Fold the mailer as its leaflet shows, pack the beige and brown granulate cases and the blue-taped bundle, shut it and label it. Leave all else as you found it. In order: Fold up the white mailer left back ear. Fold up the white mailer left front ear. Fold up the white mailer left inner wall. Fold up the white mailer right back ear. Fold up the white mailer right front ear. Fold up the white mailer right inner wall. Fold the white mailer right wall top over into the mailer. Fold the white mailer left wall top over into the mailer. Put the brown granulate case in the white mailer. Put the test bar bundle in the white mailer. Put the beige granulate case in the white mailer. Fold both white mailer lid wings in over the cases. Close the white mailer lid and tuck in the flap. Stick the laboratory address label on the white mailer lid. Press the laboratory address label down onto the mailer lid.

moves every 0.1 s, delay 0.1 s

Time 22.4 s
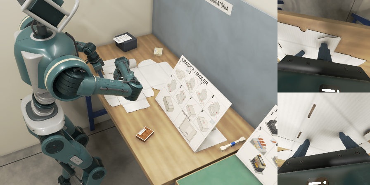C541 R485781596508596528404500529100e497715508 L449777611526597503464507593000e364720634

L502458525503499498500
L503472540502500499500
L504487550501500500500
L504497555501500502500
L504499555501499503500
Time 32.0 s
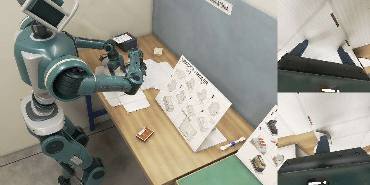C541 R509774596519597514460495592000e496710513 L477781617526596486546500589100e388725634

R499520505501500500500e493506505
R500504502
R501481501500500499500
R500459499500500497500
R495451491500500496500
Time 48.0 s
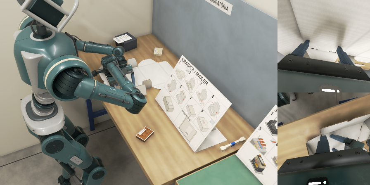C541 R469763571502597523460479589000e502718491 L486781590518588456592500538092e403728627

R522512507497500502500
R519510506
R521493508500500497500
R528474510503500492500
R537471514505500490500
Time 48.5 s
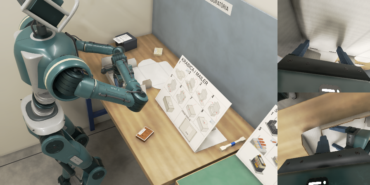C541 R480763575502598521460481590000e503716492 L486781590518588456592500538092e403728627

R544480517504500491500
R548492519503500495500e506485506
R548499520
R549503520500500501500
R549503520499500503500
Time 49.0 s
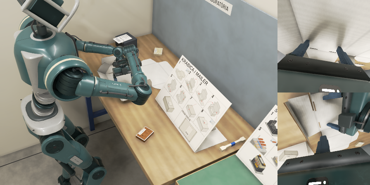C541 R503754584513595527458480589000e507708495 L486781590518588456592500538092e403728627

R548504520498500505500
R545504518498500507500
R529503512
R512501505500500502500
hold
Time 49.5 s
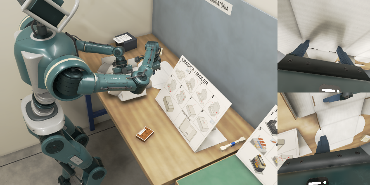C541 R525756593505597525460479589000e504703507 L486781590518588456592500538092e403728627

hold
hold
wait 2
R500502500
hold
hold
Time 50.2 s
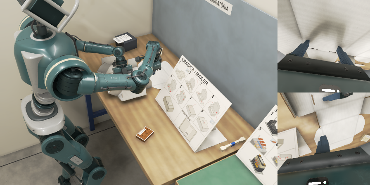C541 R525756593504597525460479589000e504703507 L486781590518588456592500538092e403728627

hold
R509515505502500493500
R516530508505499488500
R510545506501499497500
R501549501496499509500
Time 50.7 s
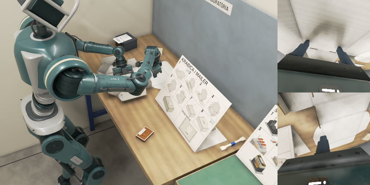C541 R529764595513595529457480588000e503705507 L486781590518588456592500538092e403728627

R492535498496500509500
R488513496e500505496
R489495495500500499500e509501484 L498511499501500500500
R488487494501500498500e512499481
R484484494501500498500e510500482
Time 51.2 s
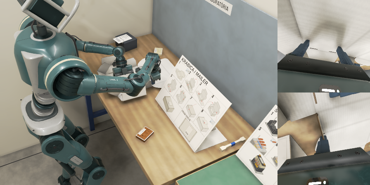C541 R525773593506597525459480589000e499709510 L486781590518588456592500538092e403728627

R479484493500500498500e508500483
R476488492500499499500
R474492491500499499500 L499512500
R473496490499500499500
R472499490499500499500
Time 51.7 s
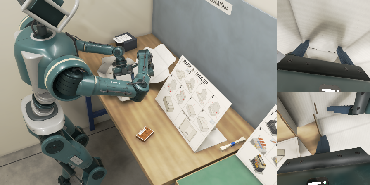C541 R516764590513595528458480588000e504709500 L486781590518588456593500538092e403728627

R474504490499499499500
R476507490500500499500
R479510492500500499500
R484511493500500498500
R489511495
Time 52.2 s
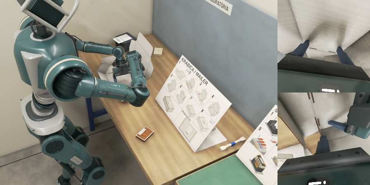C541 R504764585517594529456481588000e504712495 L486781590518588456593500538092e403728627

R494510497
hold
hold
R501505500
hold
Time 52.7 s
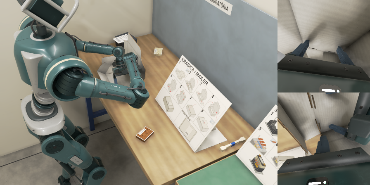C541 R502765584517594529456481588000e504713494 L486781590518588456593500538092e403728627

hold
L495492509506499497479
L490473519512498495500
L489456525514498493500e482477524
L488454524513498494500
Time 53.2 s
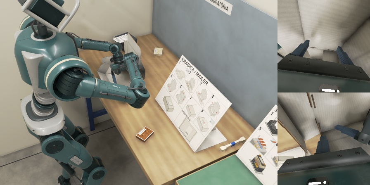C541 R502765585517594529456481588000e504713494 L483774595523591466592492539092e399725631

L483460525511498496500
L477466527510498498500
L470476529510498499500
L463486529510498501500
L460493528509498503500
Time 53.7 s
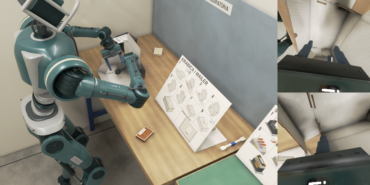C541 R502765585517594529456481588000e504713494 L471755609529595486589478539071e387713641

L459496528508498504500
L459500528508498506500
L463506527507499507500
L476522521507499508500
L489536513506499508500
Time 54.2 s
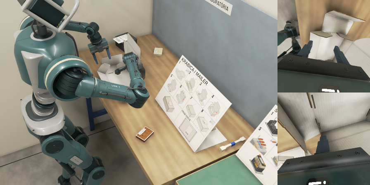C541 R502765585517594529456481588000e504713494 L450755624521598501590481539071e368702645

L497528505504499505500
L500511502
hold
hold
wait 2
L500500499
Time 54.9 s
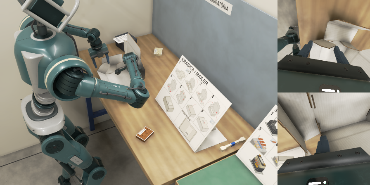C541 R502765585517594529456481588000e504713494 L449764626515599506591484539071e369705644

L500499499
hold
hold
hold
L509499503
L518498506
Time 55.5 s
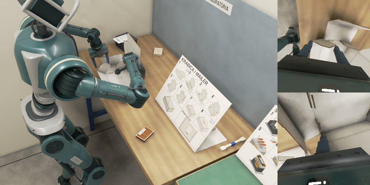C541 R502765585517594529456481588000e504713494 L449764625515599506591484539071e369705644

L522498508499500502500
L522498509499500503500
L522499509499501503500
L523503509499501502500
L522506509499500502500
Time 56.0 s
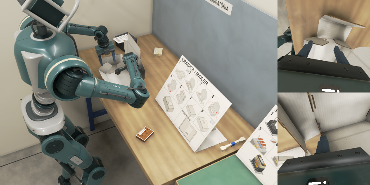C541 R502765585517594529456481588000e504713494 L459762629511599505591488539072e380708644

L521510509499500503500
L520513508498500506500
L516515506497500508500
L510512504498500506500
L503508501499500502500
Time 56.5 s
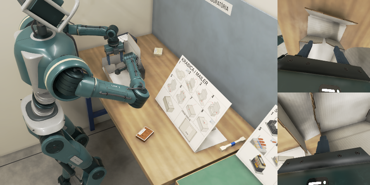C541 R502765585517594529456481588000e504713494 L469765633502600501592498539071e394712641

L500505500
hold
R501503499499500500540 L499505500500500499487
R500495499499500500540
R499486499499500500540e505491501 L498505499
